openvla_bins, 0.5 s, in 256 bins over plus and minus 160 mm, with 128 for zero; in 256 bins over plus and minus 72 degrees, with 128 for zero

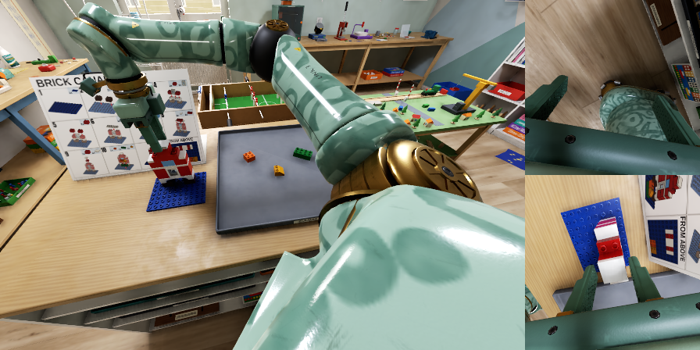R -267 -86 449, 0 69 72, -19 -71 68, 42. L -350 493 304, 0 69 72, 53 -61 59, 110. Base. Head -58 46. Camera 1226, 0 -69 -72

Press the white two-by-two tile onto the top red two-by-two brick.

131 131 131 128 128 128 27 128 128 128 128 128 128 255 128 128 128 128 128
